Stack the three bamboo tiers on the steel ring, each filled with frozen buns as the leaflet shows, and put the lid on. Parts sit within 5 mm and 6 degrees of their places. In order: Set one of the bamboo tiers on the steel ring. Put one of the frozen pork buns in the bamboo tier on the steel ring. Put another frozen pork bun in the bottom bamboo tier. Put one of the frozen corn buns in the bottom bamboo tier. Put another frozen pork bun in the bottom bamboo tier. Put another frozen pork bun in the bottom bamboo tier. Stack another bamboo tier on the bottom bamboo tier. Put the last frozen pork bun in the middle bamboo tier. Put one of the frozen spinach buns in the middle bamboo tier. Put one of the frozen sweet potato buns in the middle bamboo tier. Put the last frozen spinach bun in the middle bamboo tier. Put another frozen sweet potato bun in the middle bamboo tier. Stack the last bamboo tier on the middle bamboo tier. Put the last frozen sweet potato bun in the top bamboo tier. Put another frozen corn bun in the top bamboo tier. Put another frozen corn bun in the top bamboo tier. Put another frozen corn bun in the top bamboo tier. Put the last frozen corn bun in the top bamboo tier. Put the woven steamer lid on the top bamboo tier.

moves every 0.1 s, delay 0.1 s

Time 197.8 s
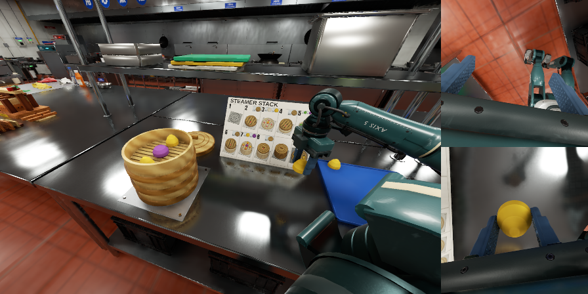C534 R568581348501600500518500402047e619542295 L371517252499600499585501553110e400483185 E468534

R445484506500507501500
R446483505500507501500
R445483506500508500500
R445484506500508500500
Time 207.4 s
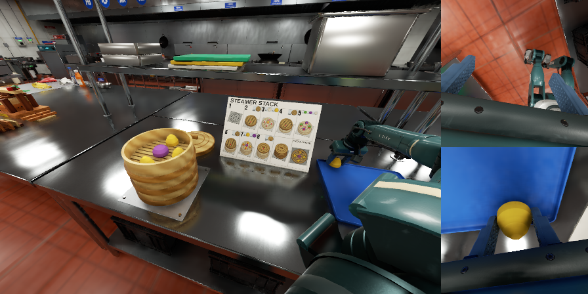C534 R635610389505596527401501516048e615542303 L371517252499600499585501553110e400483185 E468534

R474467490500492500500e508508481
R465475486500487500500e508509482
R458480483500484500500
R454480481499484500500
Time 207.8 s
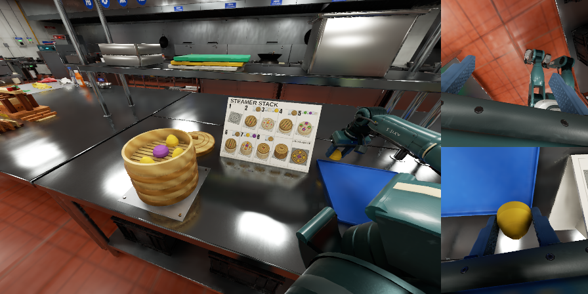C534 R625597385503596528400501506048e618545295 L371517252499600499585501553110e400483185 E468534

R451478480499483501500
R451479480499484501500
R450479479499484501500e502503494
R450479480499484501500e500505499
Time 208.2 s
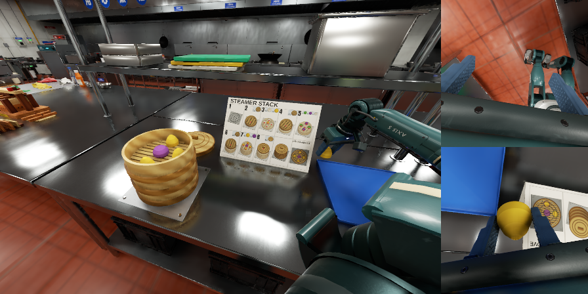C534 R606588377497596528401502483048e621545289 L371517252499600499585501553110e400483185 E468534

R450478480499484501500
R450478480500483500500
R450478479500483500500
R451479479499484501500
